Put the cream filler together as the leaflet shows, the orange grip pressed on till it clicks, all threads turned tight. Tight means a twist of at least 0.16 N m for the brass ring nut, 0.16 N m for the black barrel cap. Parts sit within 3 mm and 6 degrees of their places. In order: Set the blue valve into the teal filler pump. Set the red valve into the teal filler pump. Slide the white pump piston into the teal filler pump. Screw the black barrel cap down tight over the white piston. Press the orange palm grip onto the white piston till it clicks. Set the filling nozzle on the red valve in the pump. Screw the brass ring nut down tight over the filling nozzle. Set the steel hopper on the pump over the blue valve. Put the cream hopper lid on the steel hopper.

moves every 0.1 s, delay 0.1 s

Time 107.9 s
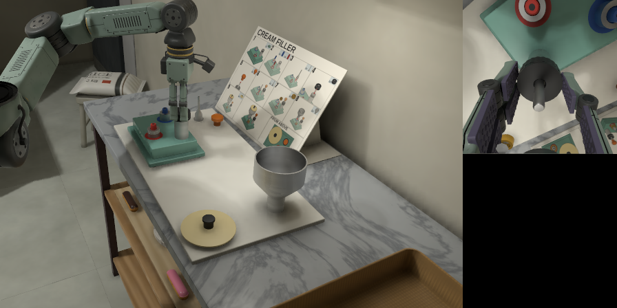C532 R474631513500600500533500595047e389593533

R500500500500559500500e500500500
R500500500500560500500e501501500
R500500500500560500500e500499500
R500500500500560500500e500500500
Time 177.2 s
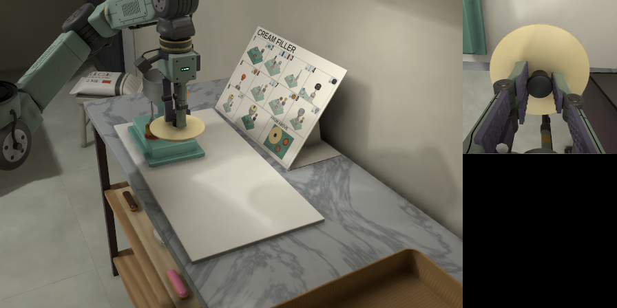C532 R475610469500600500550499413026e413585525

R481489551e454493511
R482491551e454491507
R484493551e458494505
R486494553e464499504
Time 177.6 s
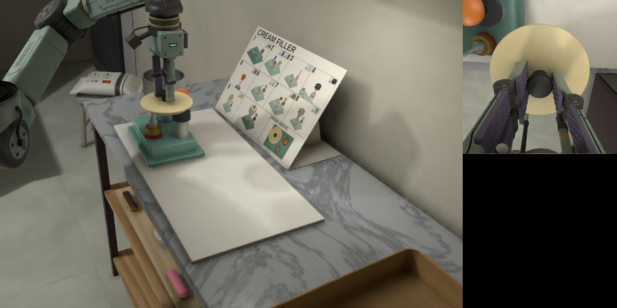C532 R467606491500600500550500413026e394582528

R488495553e466496500
R489496553e472498500
R491497553e481503502
R493498555e483501501
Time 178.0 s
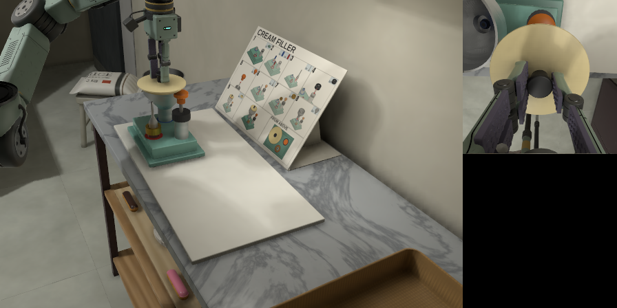C532 R462604513500600500550500413026e382583529

R494500555e486495497
R496500553e491497498
R498503541
R500505527
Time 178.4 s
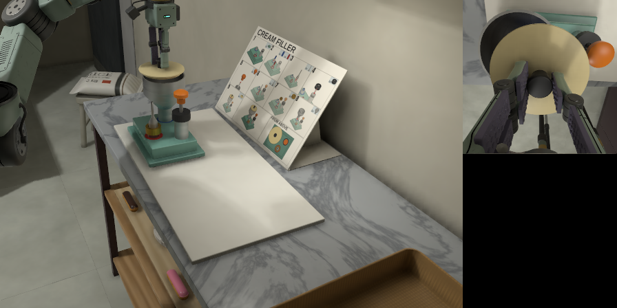C532 R459604534500600499550500413026e379582529

R500504513
hold
hold
hold
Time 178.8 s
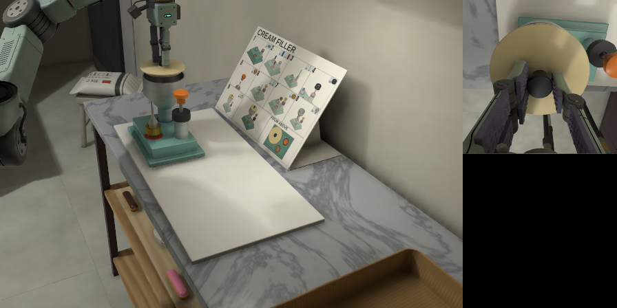C532 R459605537500600500550500413026e378583529

hold
R501505500
R502509500
R501510501
R500508500
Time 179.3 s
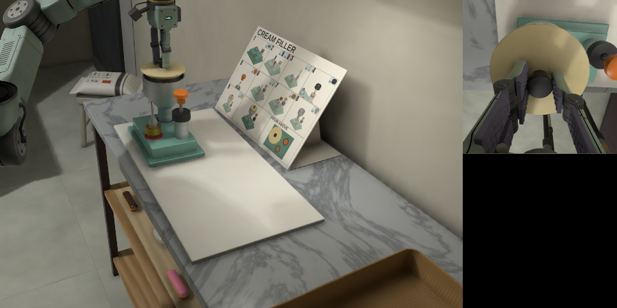C532 R460608537500600500550500413026e378585530

R500507500
R500506500
R500505500
R500504500
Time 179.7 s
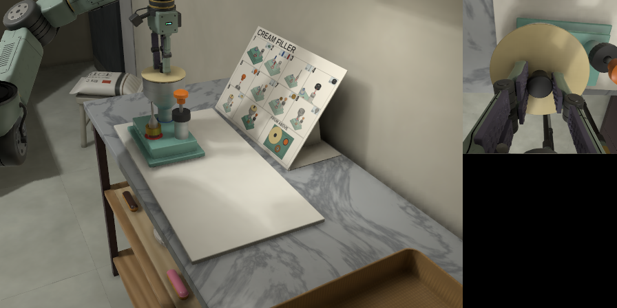C532 R460611537500600500550500413026e378586530

hold
hold
R500500500500500500540
R500499500500500500540
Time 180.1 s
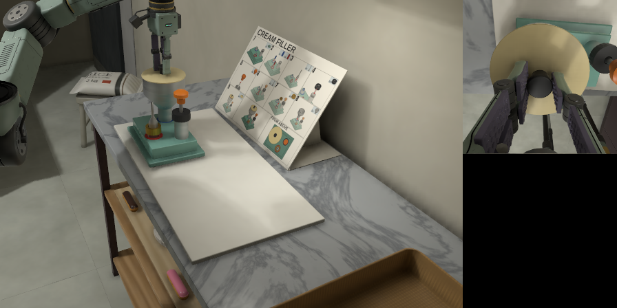C532 R460611537500600500550500413026e377586531

R500499500500500500540
R500497500500500500540
R500487500500500500540
R499476498500500500540
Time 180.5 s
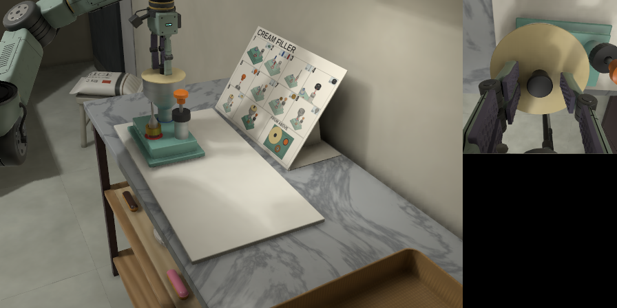C532 R460610537500600500550500413055e378585530

R492471490500500500540
R483474480500500501540e488483491
R475482472500500501540e477487491
R471491467500500500534e472493493
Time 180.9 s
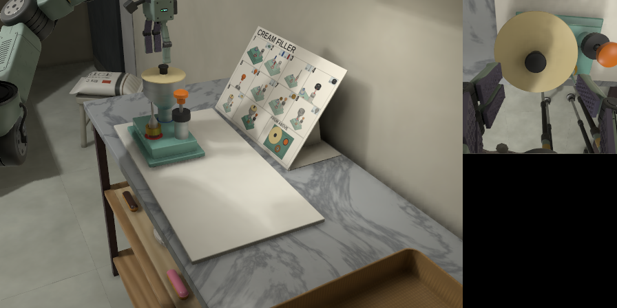C532 R455599532500600500550500413091e374579527

R474498471
R480500478
R489500488
hold
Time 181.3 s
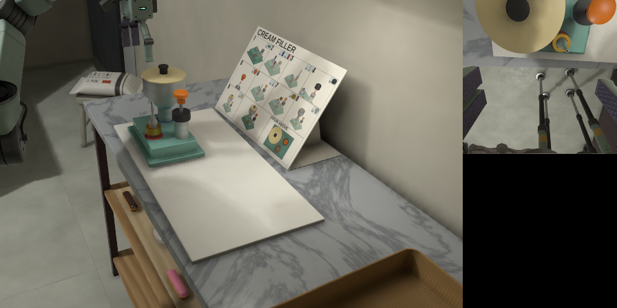C532 R446598521500600501550500413120e366579525

hold
R501501500
hold
hold
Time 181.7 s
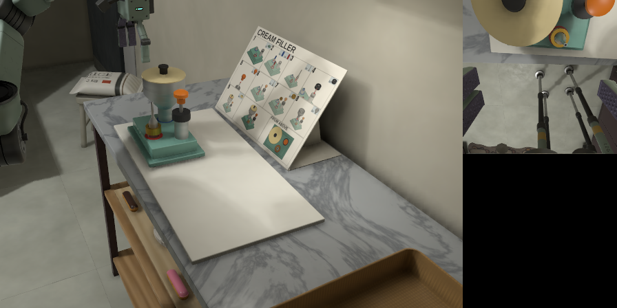C532 R445598520500600500550500413120e366579525

hold
hold
hold
hold
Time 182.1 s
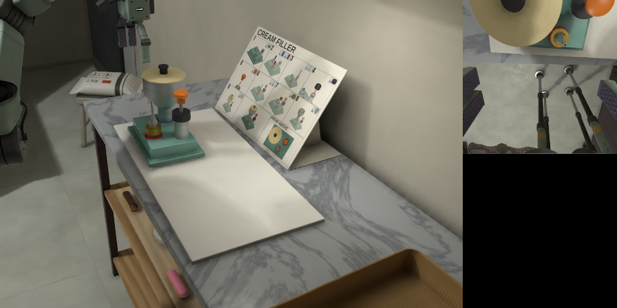C532 R445598520500600500550500413120e366579525

hold
hold
hold
hold
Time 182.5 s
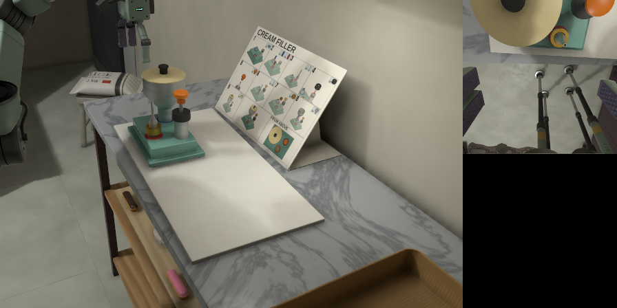C532 R445598520500600500550500413120e366579525

done
